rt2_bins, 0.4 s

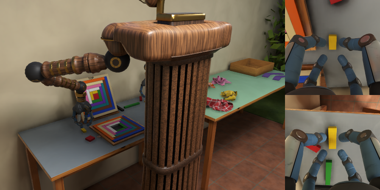R 693 -540 858, 0 -1 -100, -73 68 0, 47, tips 0 -33 179, 33 0 178, 0 33 179, -34 0 179. L 571 209 865, 0 0 -100, -64 77 1, 47, tips 0 34 179, 33 0 178, 0 -33 179, -34 0 179. Base. Camera -905 949 1715, 70 -62 -36, -66 -75 1

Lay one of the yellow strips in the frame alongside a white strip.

0 127 128 105 129 127 130 194 128 128 128 128 128 128 128 128 128 128 128 128 128 128 128 128 128 128 193 128 128 128 128 128 128 128 128 128 128 128 128 128 128 128
